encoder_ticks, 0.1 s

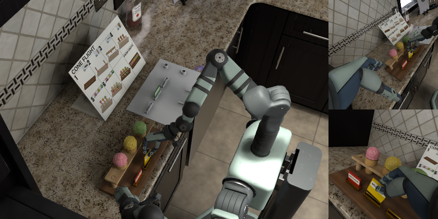R joints 119 20 63 122 33 33 5, 464 71 101, 6 54 -84, 98 13 16, 0, tips 13 33 104, 17 45 106, 3 43 104, -10 40 102. L joints 167 81 57 107 84 -37 -64, 382 332 258, -14 -39 -91, -94 33 0, 81, tips 13 10 103, 18 -89 104, 3 -90 105, -11 -90 102. Torso joints 737. Base. Camera 64 819 1506, 25 -56 -79, -90 -43 2
3399,2273,2768,3437,2428,2429,2104,0,13,33,104,17,45,106,3,43,104,-10,40,102,3945,2973,2691,3262,3006,1632,1325,81,13,10,103,18,-89,104,3,-90,105,-11,-90,102,737,0,0,2048

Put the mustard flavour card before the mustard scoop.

3394,2272,2765,3436,2423,2433,2099,0,12,46,99,17,36,102,3,42,103,-10,38,101,3945,2973,2691,3262,3006,1632,1325,81,13,10,103,18,-89,104,3,-89,105,-11,-90,102,737,0,0,2048
